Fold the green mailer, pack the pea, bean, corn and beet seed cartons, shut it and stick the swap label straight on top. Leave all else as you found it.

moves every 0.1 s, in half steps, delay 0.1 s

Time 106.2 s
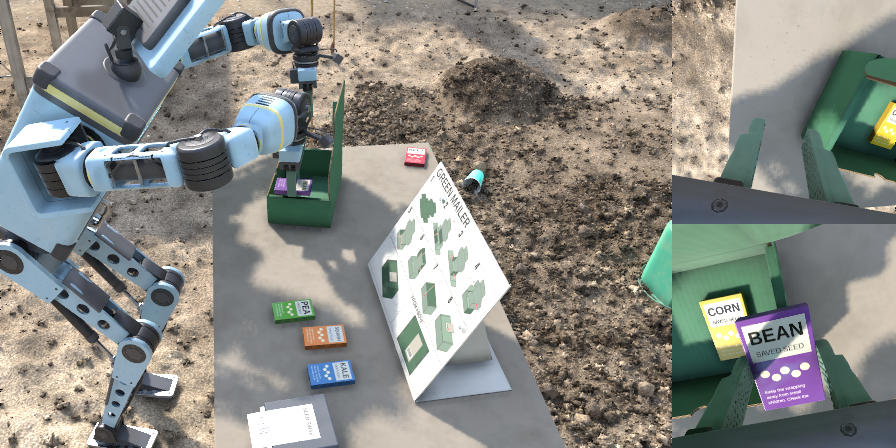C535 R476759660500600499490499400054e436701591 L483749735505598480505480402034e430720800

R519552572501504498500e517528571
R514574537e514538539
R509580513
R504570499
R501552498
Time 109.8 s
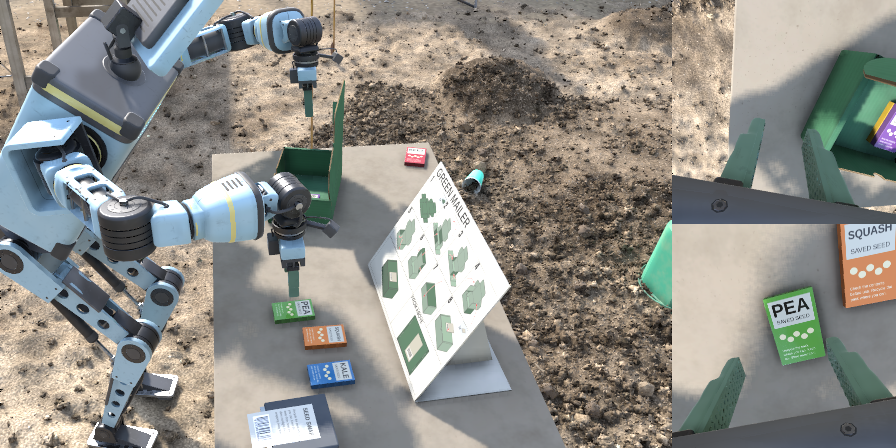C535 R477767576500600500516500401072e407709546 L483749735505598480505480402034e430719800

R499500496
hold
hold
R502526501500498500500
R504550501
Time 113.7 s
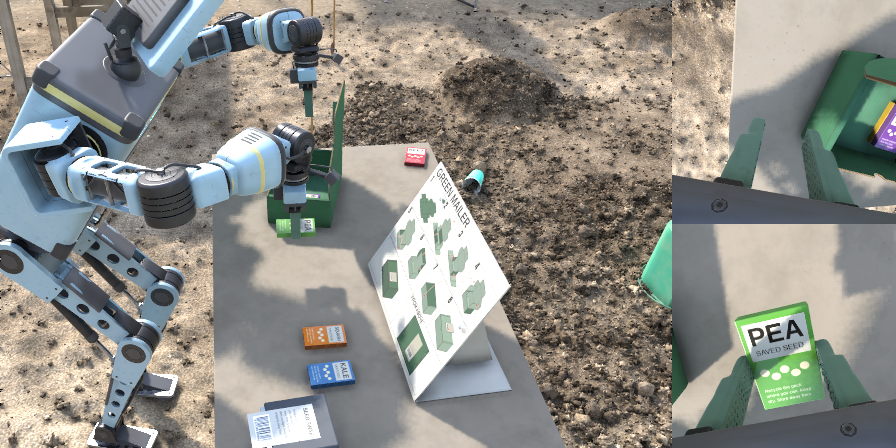C535 R478759618500600500506500400054e422703562 L483749735505598480505480402034e430719800

R501498625500512500500e547492582
R499500625500512500500e545494590
R501502625500512500500e539498595
R501500625502512499500e534496599
R501504621502510499500e526500597
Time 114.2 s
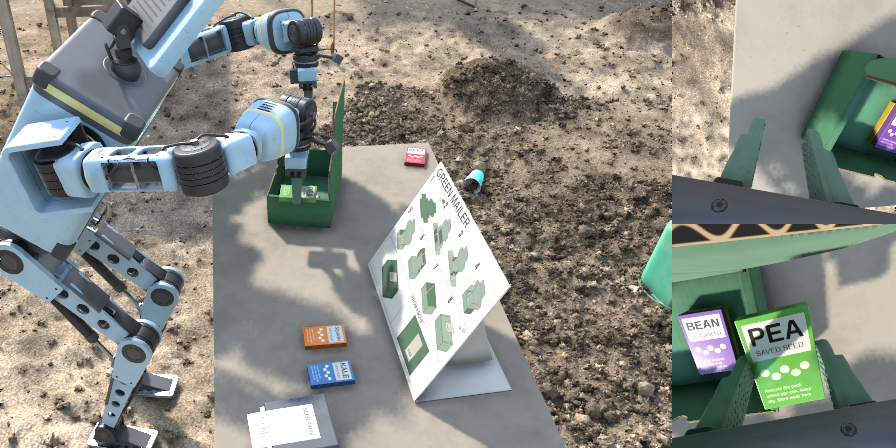C535 R478759652499600499494499400054e435701586 L483749735505598480505480402034e430720800

R504522603501508498500e520510589
R504548580500508500500
R506566543
R504570514
R502560499
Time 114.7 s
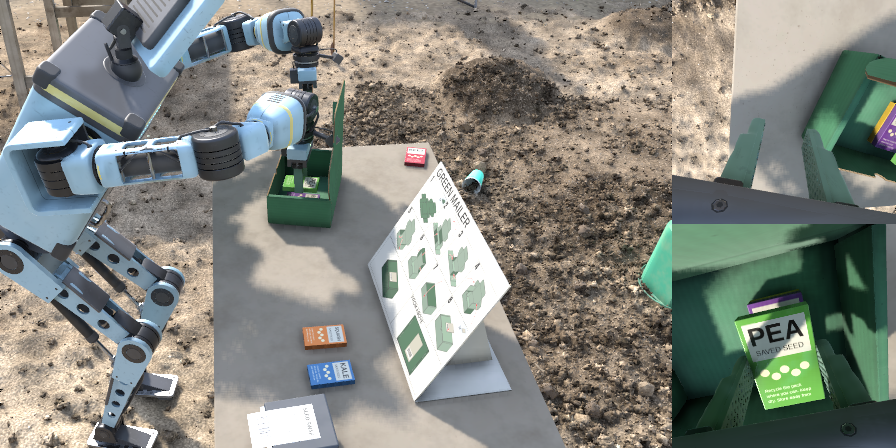C535 R479770674499600500487499401054e440706608 L483749735505598480505480402034e430720800

R501544498
R500522500
hold
R500502500
hold
R500502500500500500518 L494500500
L463500506
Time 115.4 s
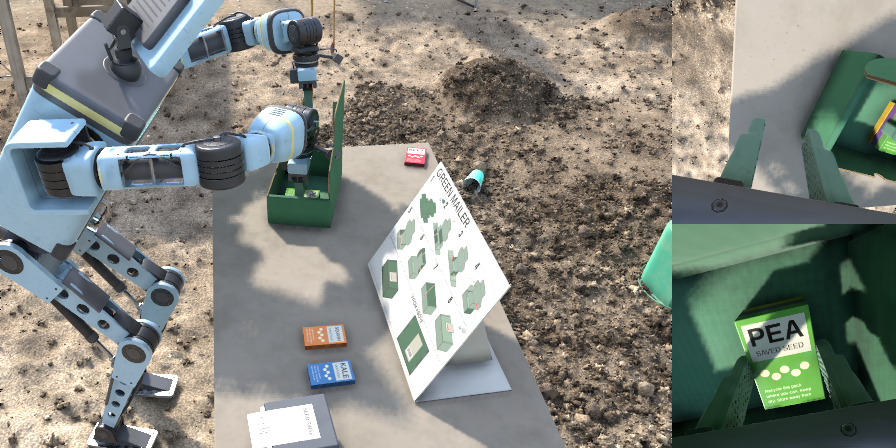C535 R479777673499600500488500401054e441712608 L483749735505598480505480402034e430720800

R500496500 L428500511
R500462500e496472499 L398498514
R497430497501500498500 L381498516
R482414484502502499500 L392498515
R461420468504504499500 L416502511499502502500
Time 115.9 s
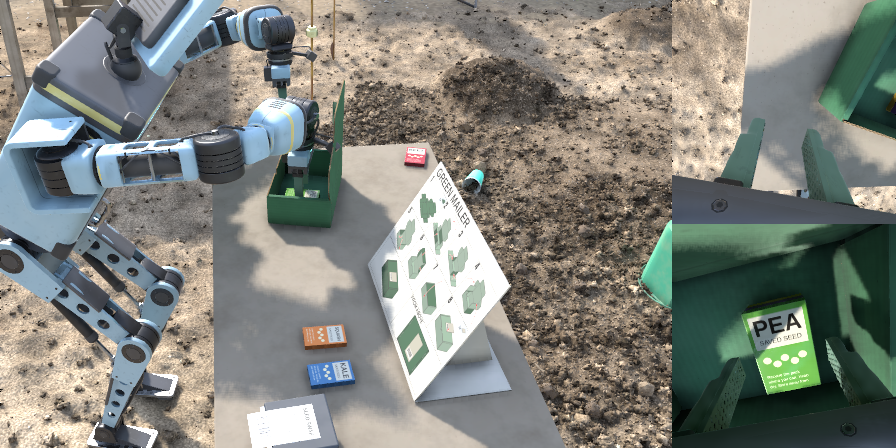C535 R479770673500600500488500401072e440706607 L462749738506598480505480402034e418719810

R438440447509508496500 L453500505
R417468432512510495500e463470383 L483500501499500502500
R408480423511512497500
R404480420511512497500
R402478420514512496500
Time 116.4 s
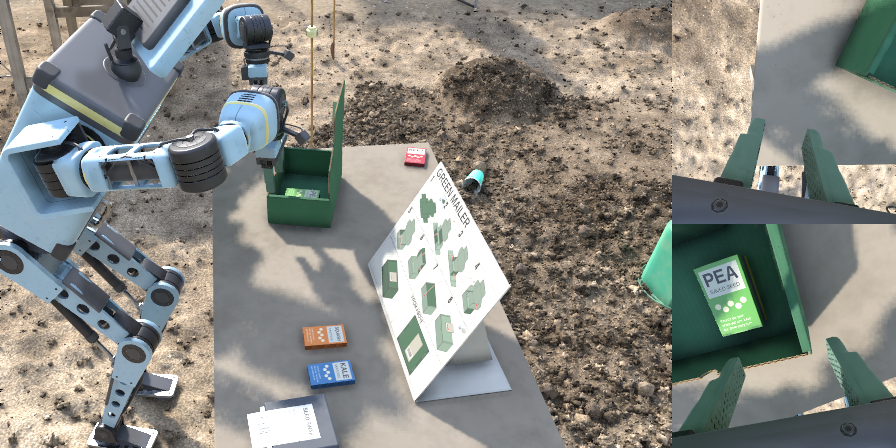C535 R459755657505600509479510403072e429697576 L451749739505598480505480402034e410719814

R402480420513512498500e424496389
R416482432511510497500e426496410
R434488448509506498500
R463494471504504499500
R489498488
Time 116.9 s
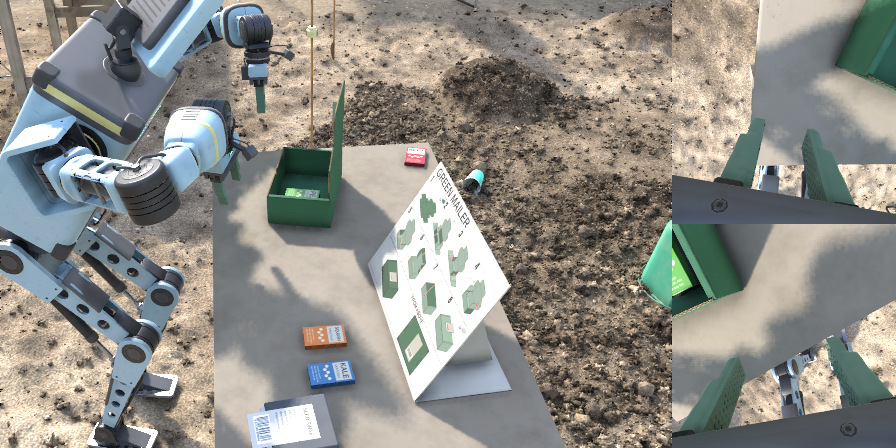C535 R437751639510598518472521406072e412697554 L451749739505598480505480402034e410719814

R501500498499500502500
hold
hold
hold
L500498500
L498498499
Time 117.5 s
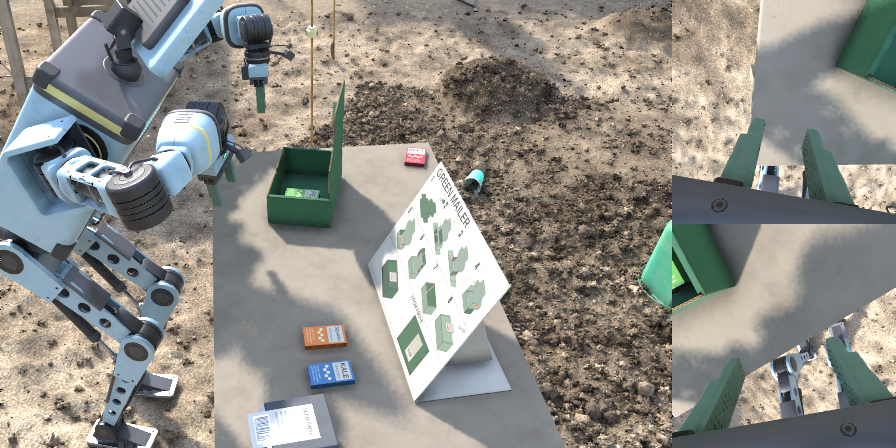C535 R437750638510598518471520406072e412697554 L451749739505598480505480402034e410719814

hold
hold
hold
B503499501
B512495502
L502500499 B526490505
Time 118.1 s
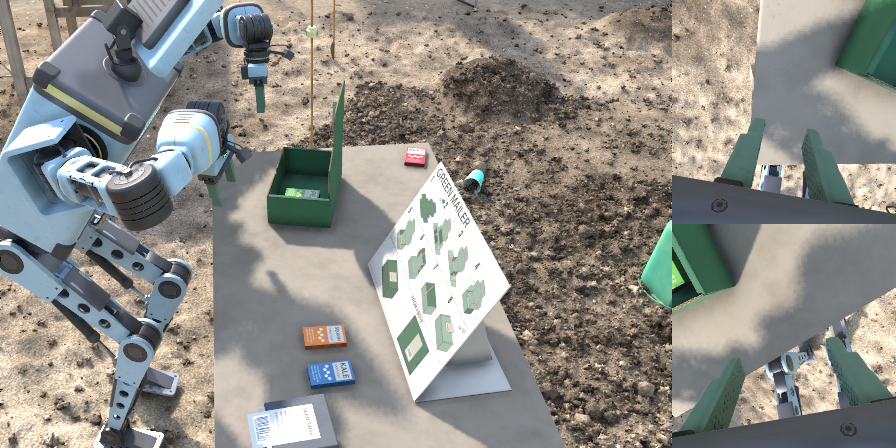C535 R437750638510598518472520406072e412697554 L450749739505598480505480402034e411719814

R505504497 B540485508
B549481510
B553479510
B552480510
B545483509
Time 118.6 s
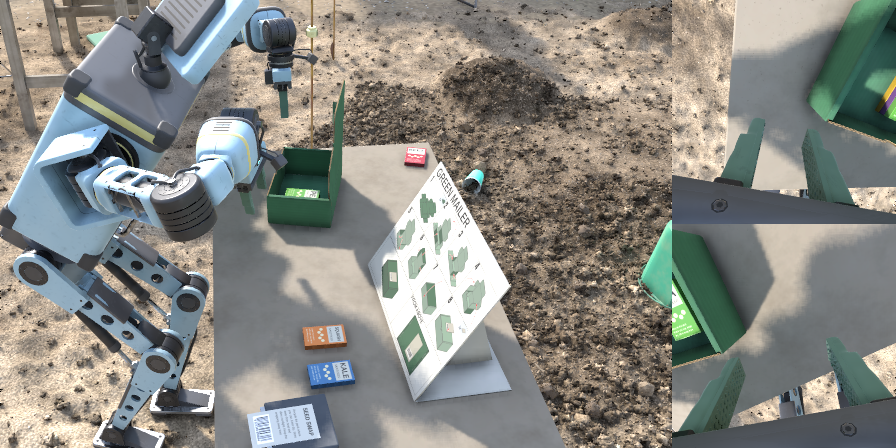C535 R458751630509598519474520406072e436697545 L469749731505598480508480402034e427719805

B535487507
B521492505
hold
hold
hold
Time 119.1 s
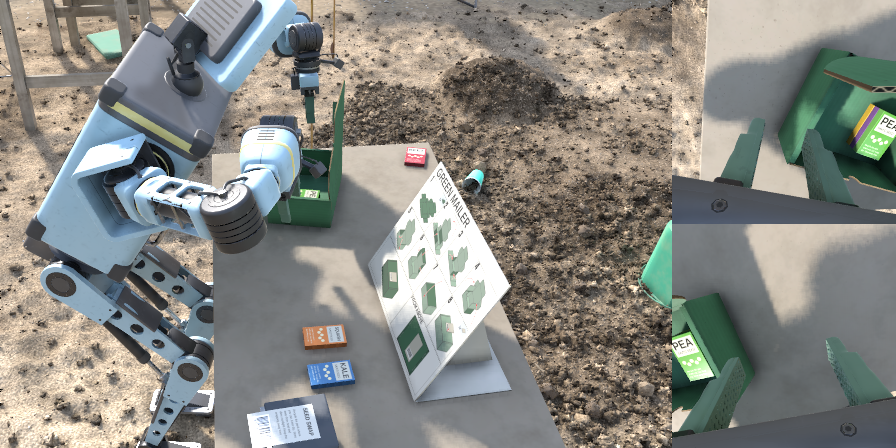C535 R475751624508598519476520405072e455697539 L484749726505598481510480403034e439719798

hold
hold
hold
hold
L510506515502520499538
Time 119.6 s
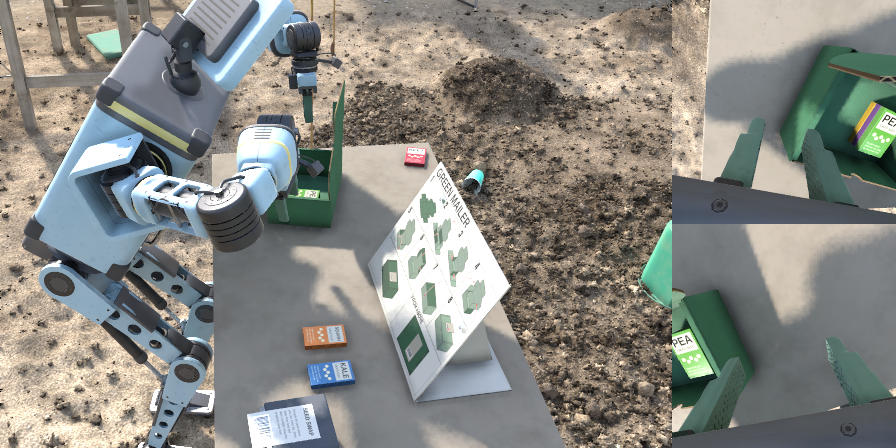C535 R474751625508598519476520405072e454697539 L482749726506598480510480403034e439719798

L522512531505542497500
L530516546506558495500
L534518554508568494500
L536520556508572494500
L539520553508574494500
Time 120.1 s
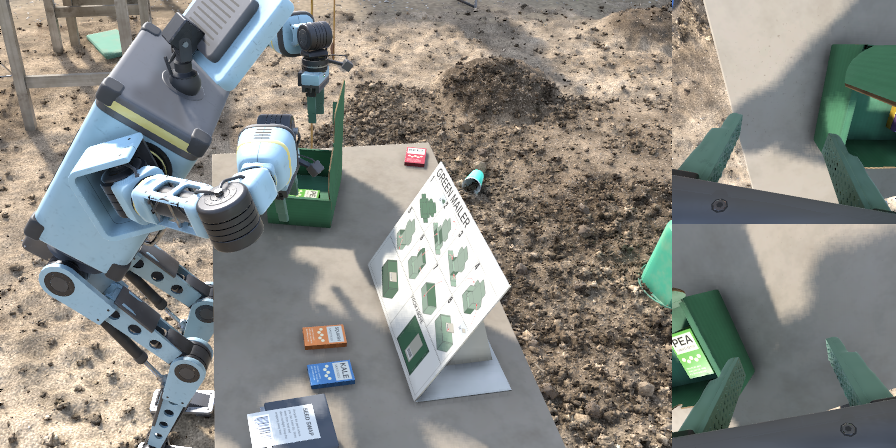C535 R474751625508598519476520405072e454697539 L488752735502599483471484406072e437720799

L546518549508574494500
L559516540508574494500
L582514526508570494500e561506470
L604510507508566494500e582504455
L616504488508558494500e591502443
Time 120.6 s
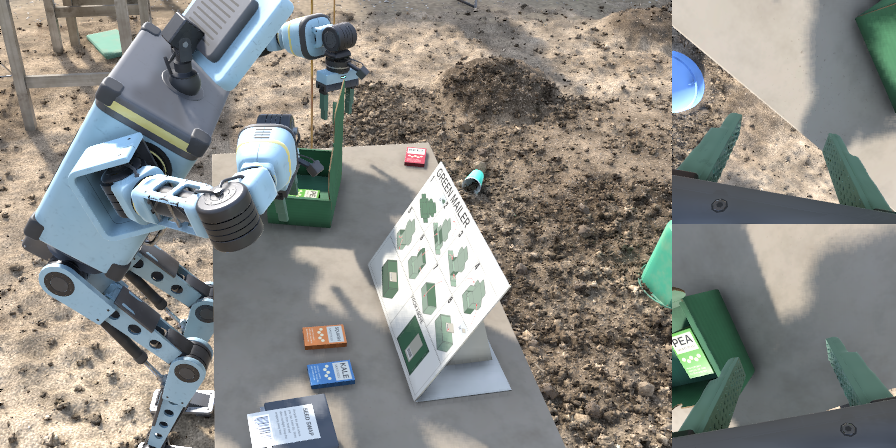C535 R474750625509598519476520405072e454697539 L504757747497599490417492444072e445723796

L617504476507550496500
L619508470506544495500
L619514470506542495500
L615524469506542495500
L611532470504540495500
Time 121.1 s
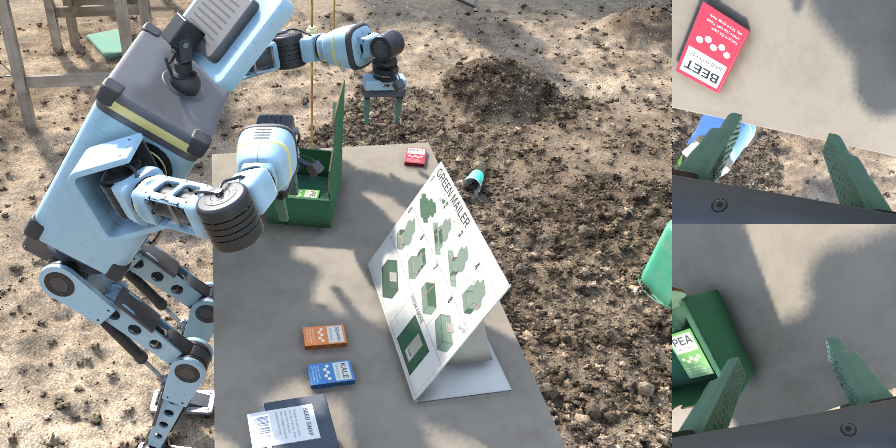C535 R474750625509598519476520405072e454697539 L538760741497600497400497491072e473723771

L595532475504532495500
L572526481504524495500
L541512489504514495500
hold
hold
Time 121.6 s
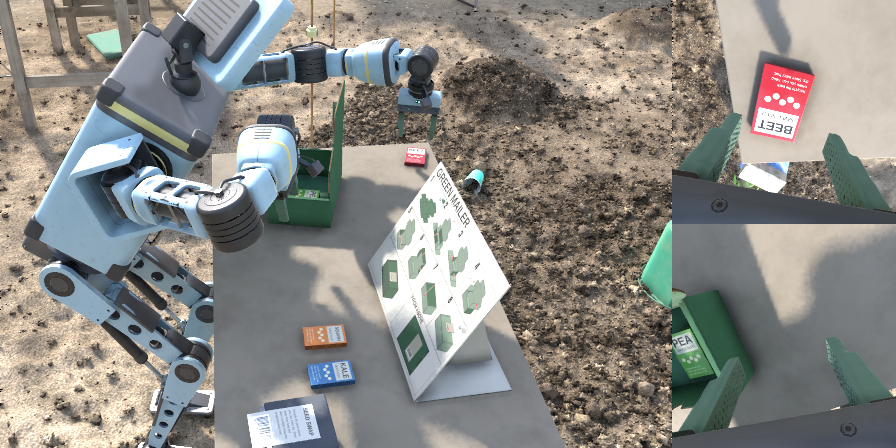C535 R474751625508598519476520405072e454697539 L556766736499600500401499514072e483723755

hold
L504526495500502500500
L505552489498504499500e502518494
L503562488
L502554494
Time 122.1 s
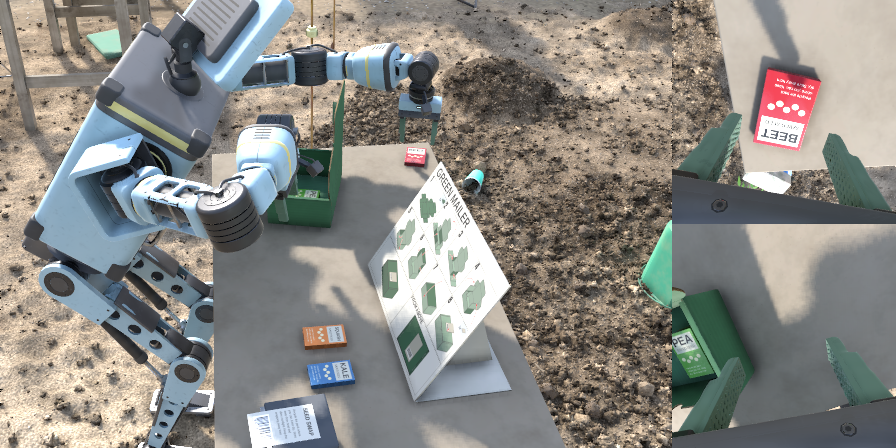C535 R474750625508598519476520405072e454697539 L557771735500600500401500516072e483725755

L501548498
L501540498
L501524498
hold
hold
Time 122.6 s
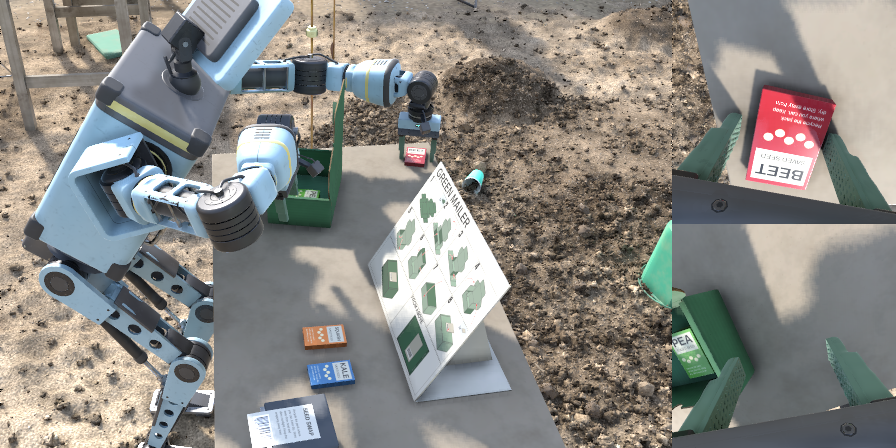C535 R474751625508598519476520405072e454697539 L557783734500600499401500516072e482730754

L500500500500502500496
hold
L500500500500500500496
L500500500500500500496
L500500500500500500496
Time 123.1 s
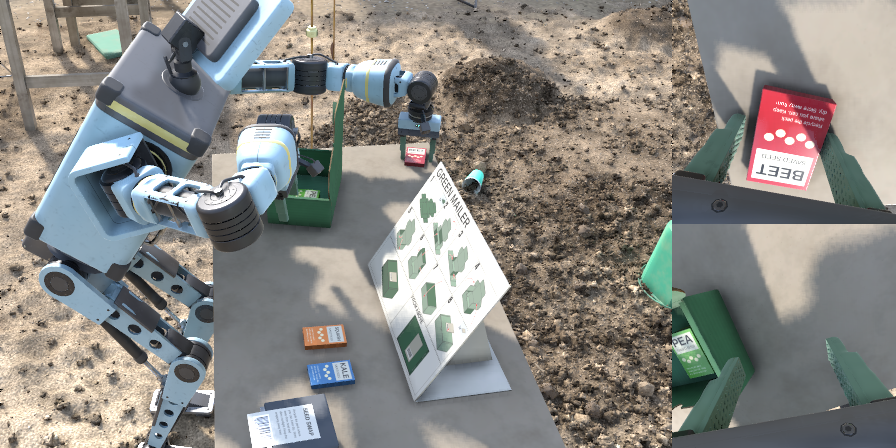C535 R474751625508598519476520405072e454697539 L557783734500600499401500517064e483730754

L500500500500500500496
L500500500500500500496
L500500500500500500496
L500500500500500500496
L500500500500500500496
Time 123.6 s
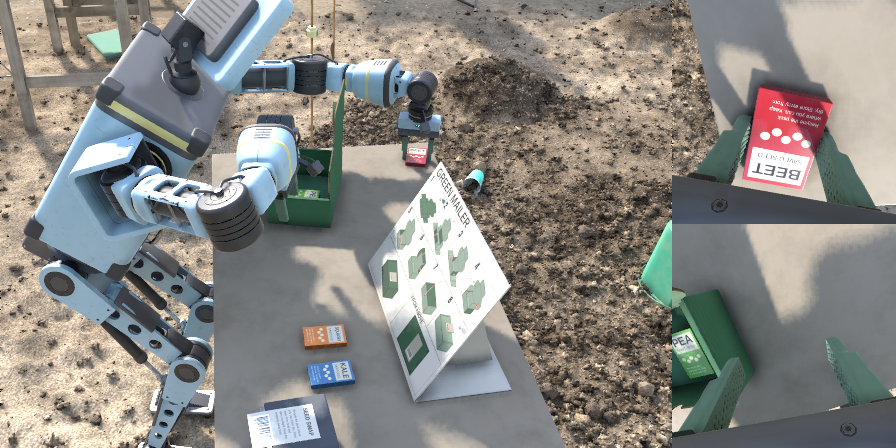C535 R474751625508598519476520405072e454697539 L557783734500600499401500517054e483730754

L500500500500500500496
hold
L500500500500500500496
hold
L500496500
L496474501500496500500
L486450504500490500500
L461442514500474500500
L433448522500458500500e458484581
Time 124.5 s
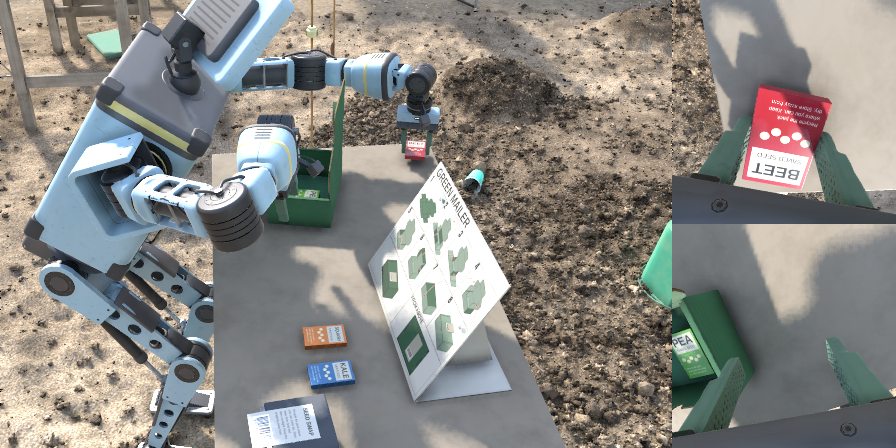C535 R474751625508598519476520405072e454697539 L555776735501600500401501511054e482728756

L414448529500446500500
L401442532499436502506
L391442533499430502500
L384450535499430502500
L381464537498432501500
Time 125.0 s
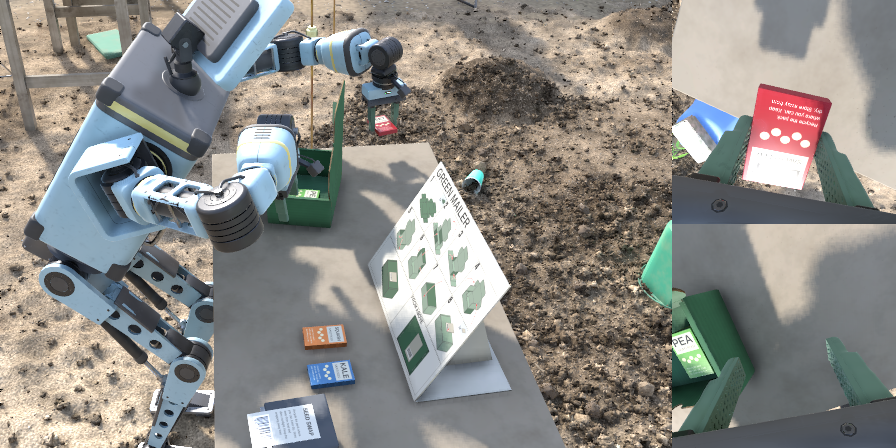C535 R474751625508598519476520405072e454697539 L530761743501600500410501457054e467725779

L379480538498432501500
L374492532499432504500e403484563
L372498519499432504500
L387500482499438502500
L413502433498450501500
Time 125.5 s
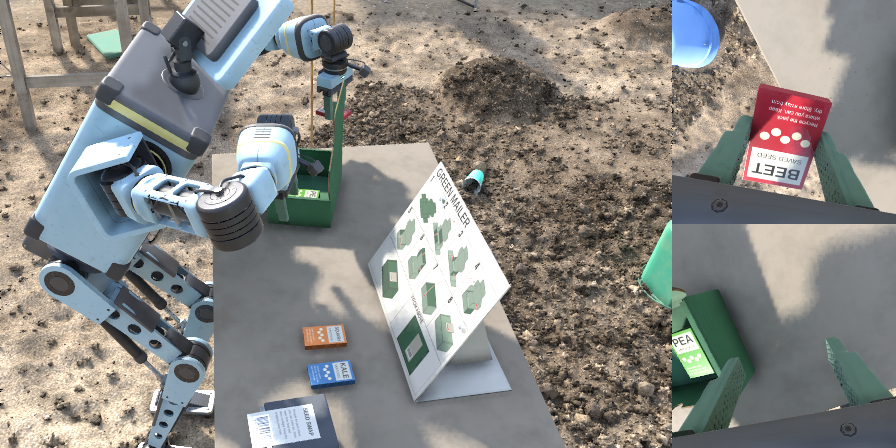C535 R474750625508598519476520405072e454697539 L494757749501600500457501410054e438721799

L445502397498464501500
L469500377499476502500e579508463
L481500370499482502500
L486500369498484501500
L486502369498486501500e600498419
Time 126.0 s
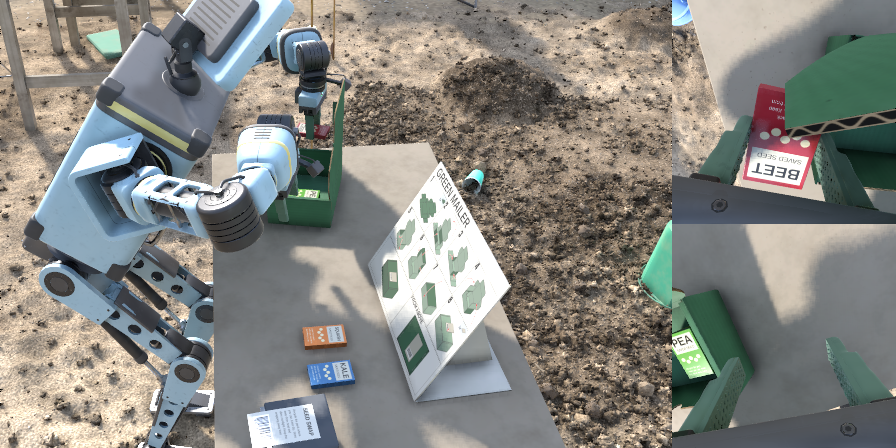C535 R474751625508598519476520405072e454697539 L485758717500600500480500402054e458723787

L487506373498486499500e593484408
L490526397498488499500e568494424
L495562436498492499500
L502586471
L502590492
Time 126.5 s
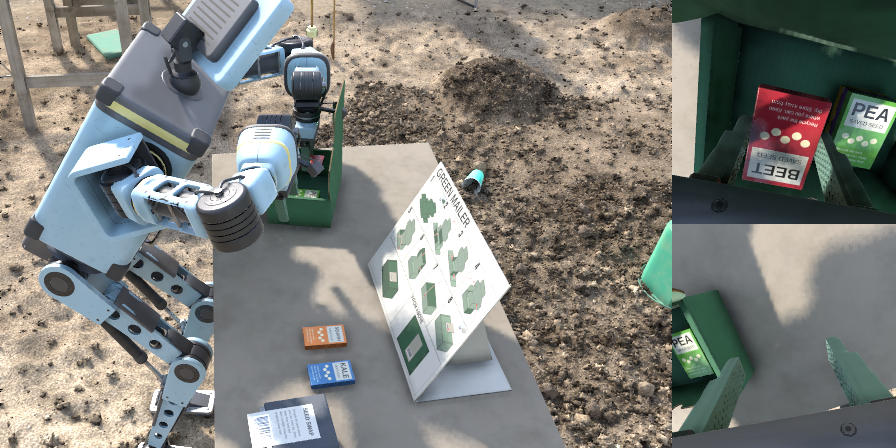C535 R474751625508598519476520405072e454697539 L483767695500600500489500401054e473724771

L502574499500500500500
L502554501
L500534500
hold
hold
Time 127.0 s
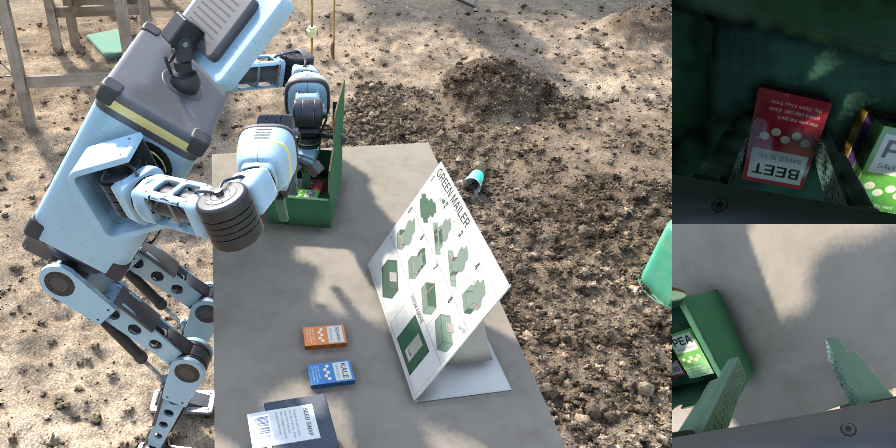C535 R474751625508598519476520405072e454697539 L484782694500600500489500401054e472733771

hold
R491500518500502500500 L500500500500500500518
R481500536500506500500 L500494500
R477498543500506500500 L500468500
R479498538500506500500 L500438500e508460500
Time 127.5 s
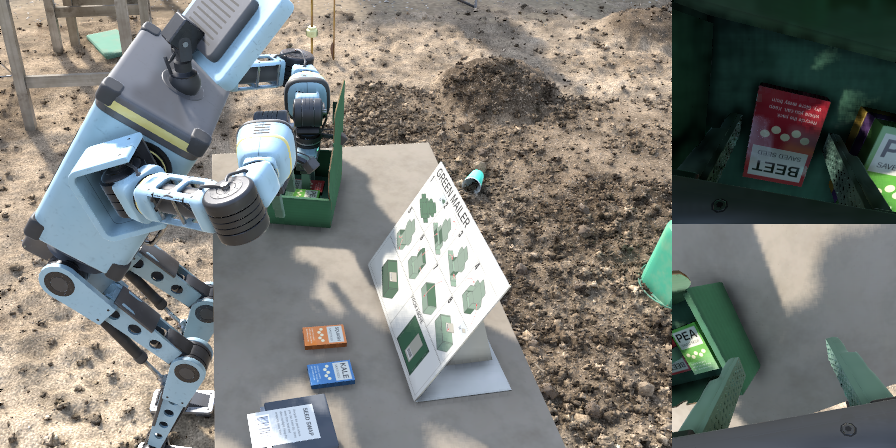C535 R471750631509598518473520406072e458695544 L484779695500600500489500401072e473732770

R487500523 L500414500e509450498
L500404508
L495420538498498501500
L487444573496496501500
L485464602492494500500
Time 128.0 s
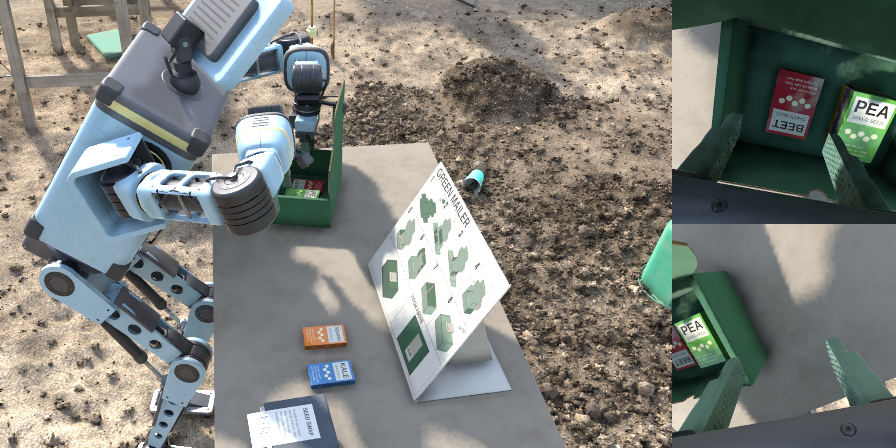C535 R469750633509598518472520406072e460694547 L483760700500600499490499401072e472722773

L486474613490492499500
L494476613486486498500
L505474606482484497500
L514474589482484497500
L514478567484486497500
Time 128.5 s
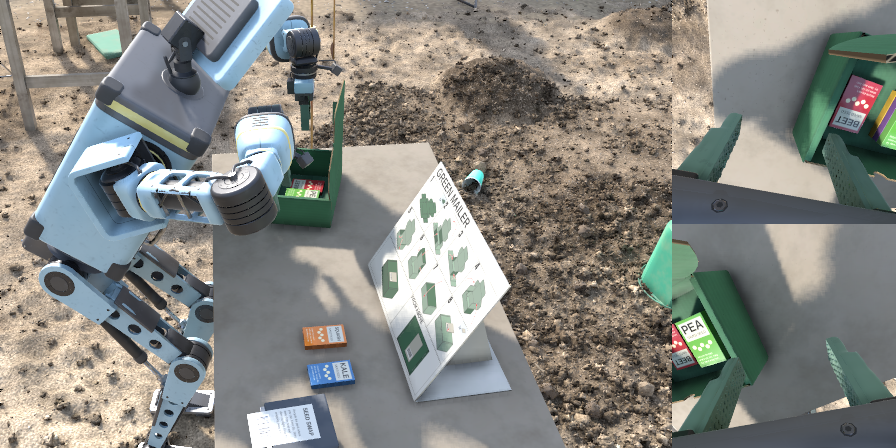C535 R469750634509598518472520406072e459694547 L481752729503599485500485401072e441720797

L510486536490490499500
hold
hold
hold
B499500500
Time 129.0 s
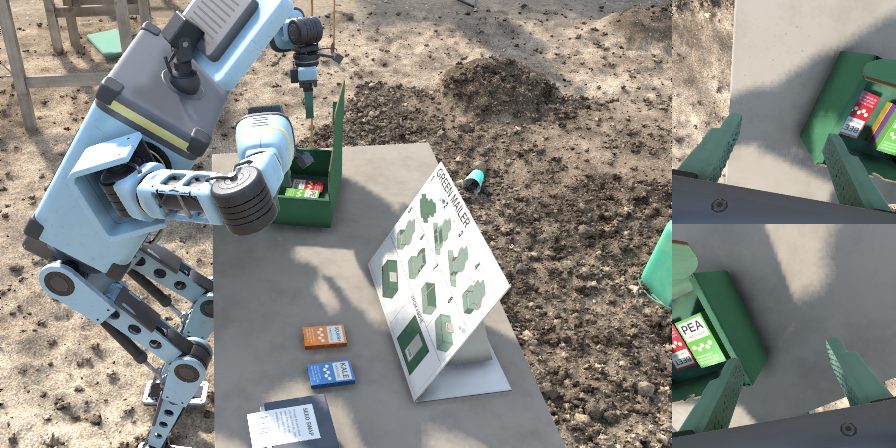C535 R469750634509598518472520406072e459694547 L483749735505598479506479402072e430718801

B493502500
B482506501
B469510502
L493498504 B457513503
B449515504
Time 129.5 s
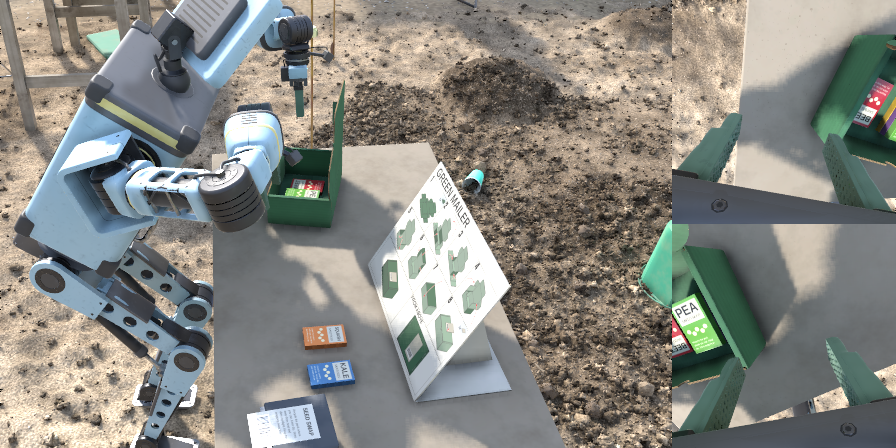C535 R461751638509598518472520406072e453694550 L474750739505598479506479402072e423718804

B444517504
B441518504
B441518504
B445517504
B451515504
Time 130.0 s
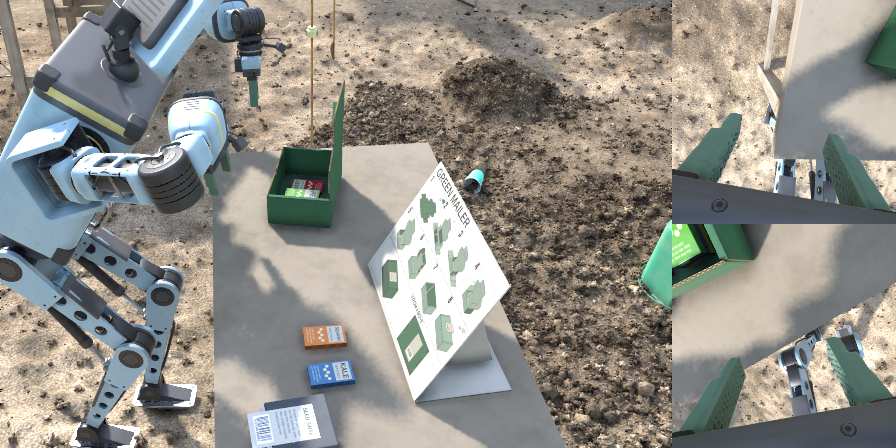C535 R427750652509598518474520406072e420694565 L439749754506598479508479403072e385718819

B461512503
B472509502
B485505501
hold
hold
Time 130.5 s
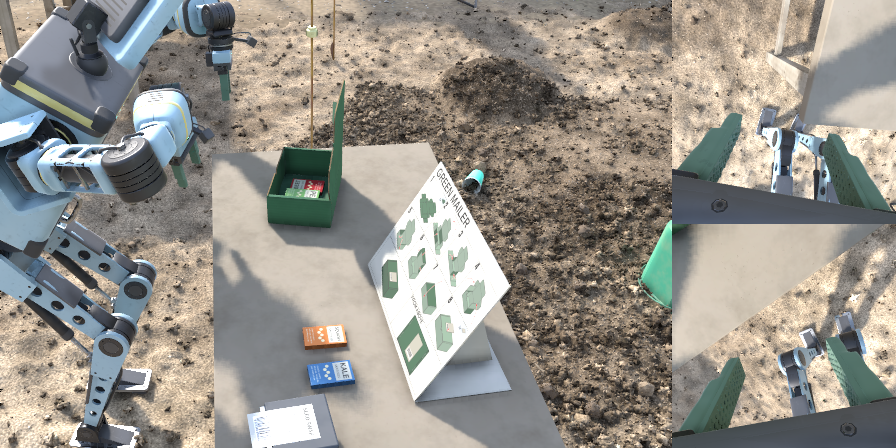C535 R414750658509598518475520405072e407694570 L425749760506598479508479403072e371718824

hold
hold
hold
hold
hold
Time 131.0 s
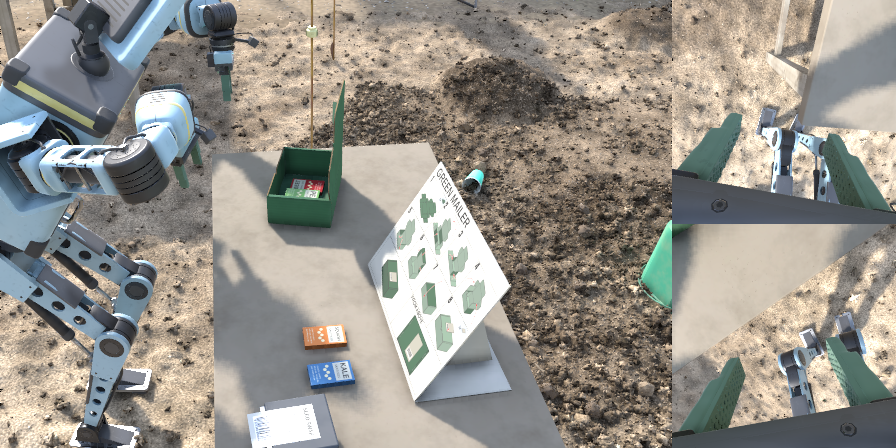C535 R415750657509598519475520405072e408694570 L426749759506598479508479403072e372718824

R531494488501482490478 L534488485504518495478
R561488476502460478500 L568474467508536488500
R587484465503446470500 L595464451511550484500
R601480460502438463500e470530454 L609458446512558481500
R603478461501434461500e468530453 L614456443512562481500
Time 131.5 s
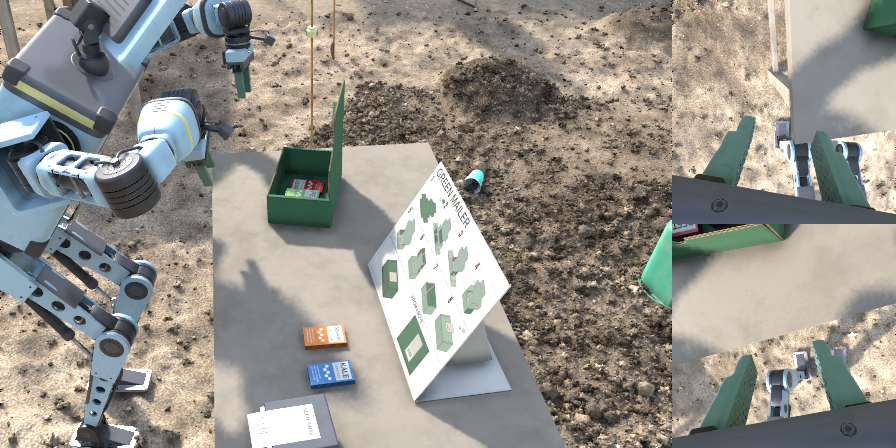C535 R429748652519595525508524403050e404698564 L441743752509598483478485403050e387719818

R600476462501432461500e469530462 L614456445512562479500e594480425
R598478462503434461500e475530470 L609458446512560479500
R594478463502438463500 L607458448512556481500
R589480465502440463500 L604460449510554480500
R588480469502440463500 L604460451510554480500
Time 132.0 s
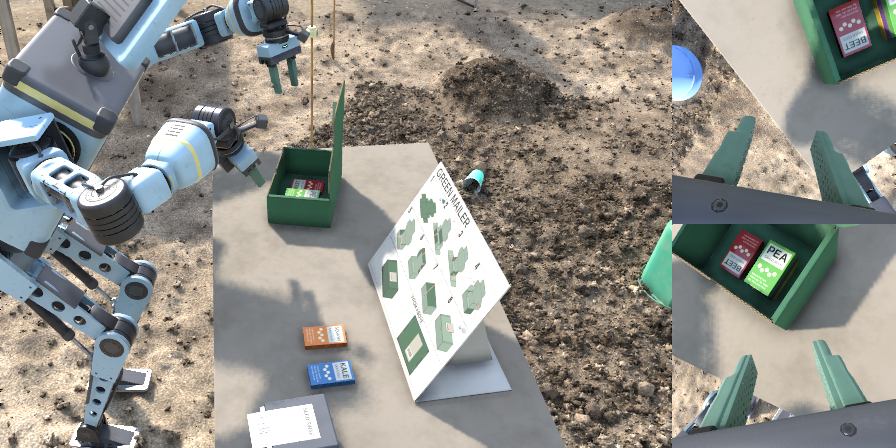C535 R456742642530585543568512428050e398706555 L471732737518597486429503429050e413715797

R587480467502440463500e515554506 L599466454509548482500
R587478467500440463500e529572521 L593476452508540486500
R590484470501442467500e543570539 L587488452507528490500
R593490481502450471500e551546554 L577498458502514492500
R591498495500464477500e555520564 L557508469
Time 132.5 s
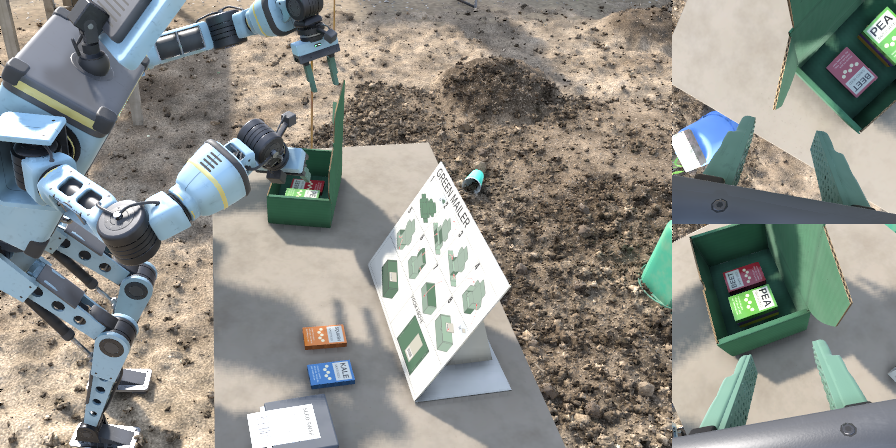C535 R480737633526574562596488474050e403721559 L495725724524596485410516460050e426707775

R580502513499482487500e550498564 L531504486
R559506519e539490553 L509502496
R530502513 L501500502
R509500505
hold
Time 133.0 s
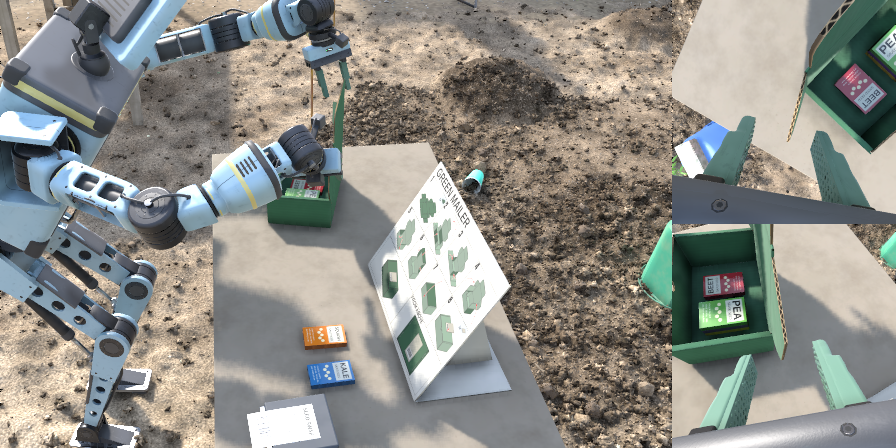C535 R495737635524572565597480486050e414722573 L501726721525596485410517460050e429706767

hold
hold
hold
hold
L502500501
hold
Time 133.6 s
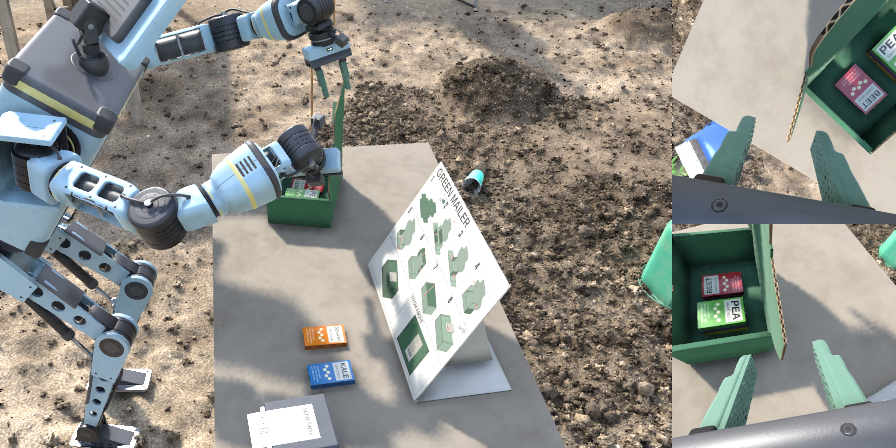C535 R495737635524572565597480486050e414722573 L501726721525595485410518460050e429706767

hold
hold
R501514513500498508474 L499524496502502509474
R504530524502498515500 L499548489503502518500
R506538531501498519500 L501560488503502520500
R505534526501498517500 L501550490503502518500
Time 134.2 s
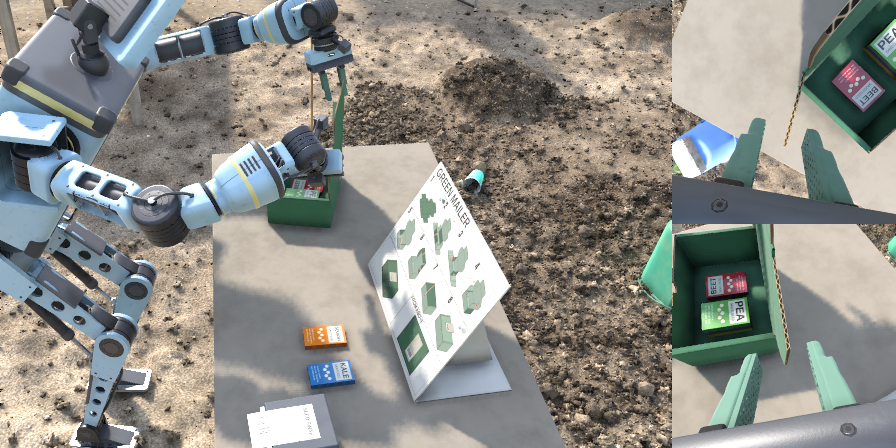C535 R495740638520573566598485486034e416723576 L501731720519597486409512461026e430708764

R501518517501498511500 L498530493
hold
hold
hold
R500500500500500500476 L502500501500500500476
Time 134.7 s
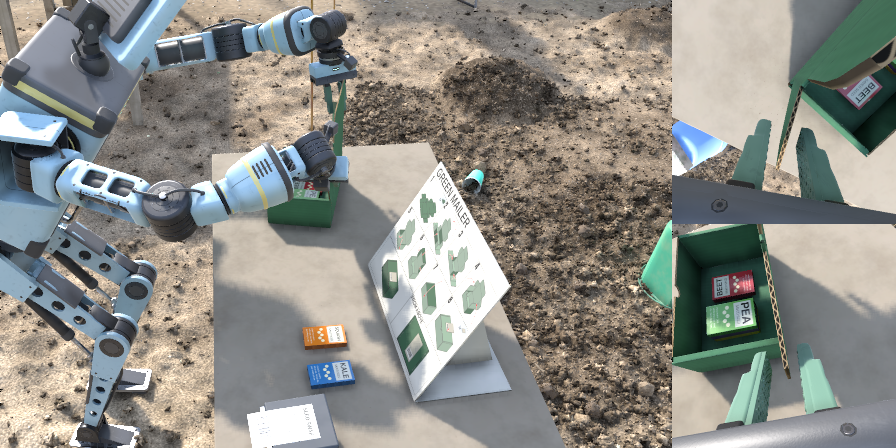C535 R496745641513574566599494488024e419724581 L501738718511598487408506462024e431710760

hold
L500500500
hold
R500500500500502500500 L499500502499498502500
R494500500503514505500 L496500501500490506500
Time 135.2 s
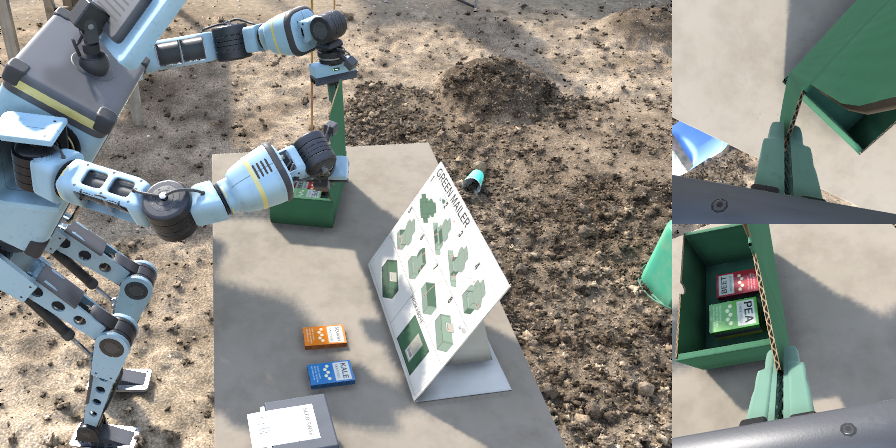C535 R496745642513574566599494488003e419724581 L501738718511598487408506462003e431710760

R485500502504528507500 L490500499502482509500
R479500502501540502500 L485502496499474504500
R474502505501548496500e459504434 L481504494499470498500e495508532
R470502510502554492500 L481504494497466495500
R469504514502556492500 L481504494497462495500
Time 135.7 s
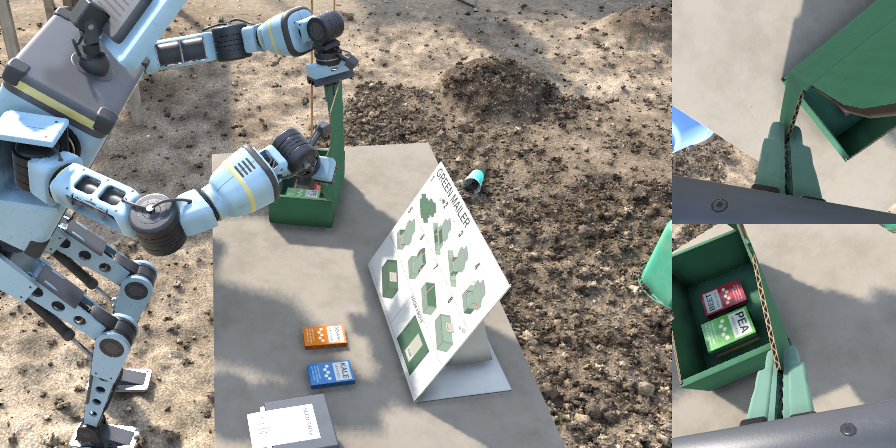C535 R491745643533573560589496455002e410725567 L498738717513598488417504444002e430711764

R470504518504558493500e481510478 L481504493497460495500
R472506523504560493500e496534501 L482506491496460493500
R476506526507564492500e511536520 L482506489494460492500
R478508531507566492500e525526536 L483506487493458494500
R482508532509566490500 L483506487494458492500
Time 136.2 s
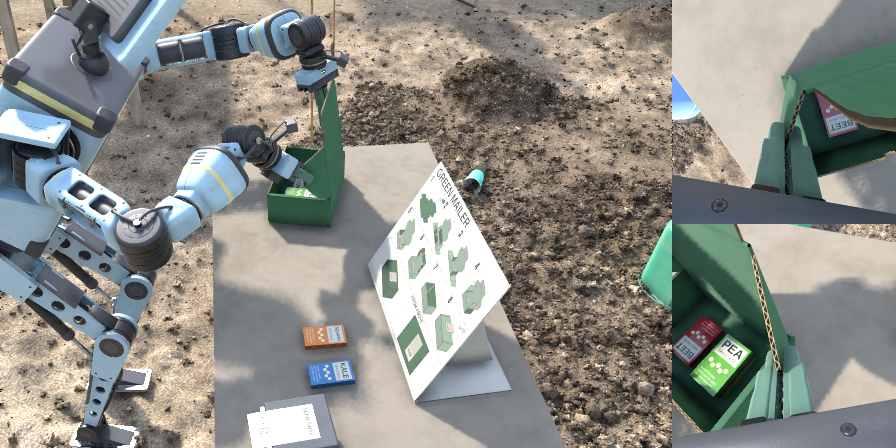C535 R484746647564567536555492417003e408730566 L494739715523597491441506419002e429714770

R484508535510564488500 L482508484493458490500
R486510535511562484500 L482510484489458487500
R486512533512556481500 L480512482486454483500
R489516530513550477500e527526579 L478514481485454481500e493516517
R488518526512540474500 L478518483484460477500e493518519
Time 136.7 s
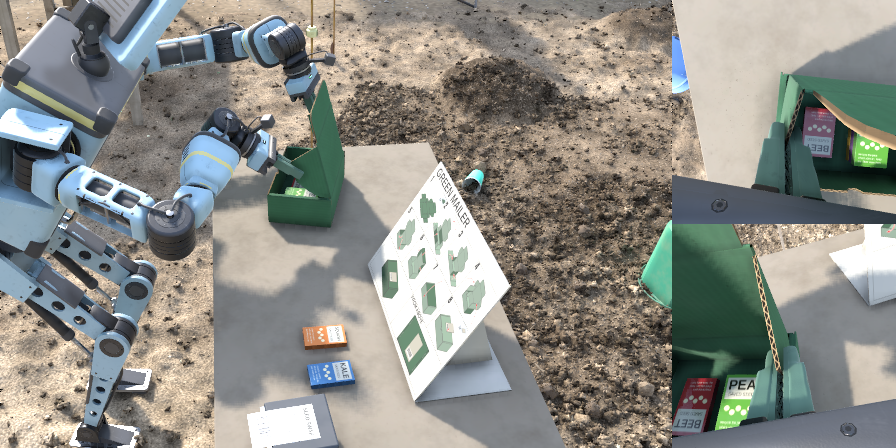C535 R480749655583555497498497400002e418737584 L489741711537593495479502402002e427718774

R488520521508528473500 L479520488487472473500e488524526
R488524513502514471500 L479524492492486471500
R488524507498502470500 L480524498496498470500
R487526501492490471500 L481526501501510469500
R488524497489484474500 L484524504506516473500
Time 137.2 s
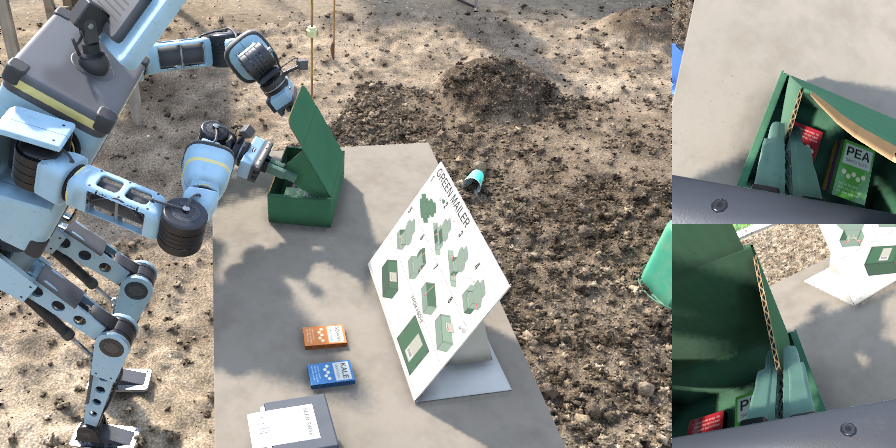C535 R477754659593531479476507403002e420744594 L483746710560580496501494400002e424724781

R489522495485482479500 L488520505510518478500
R491518495485482485500e490494468 L492516506511518482500
L495510503
hold
R499504502499498502500 L501502496502502501500
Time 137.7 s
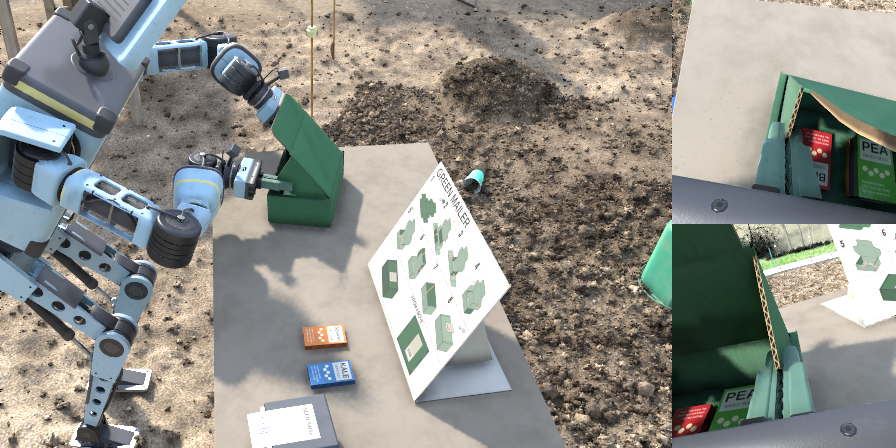C535 R475758657599513489489499401003e417745587 L480751711574567492488500401002e419729789

R499504502
hold
L500500500500500500500
hold
hold
hold
L500500500500500500500
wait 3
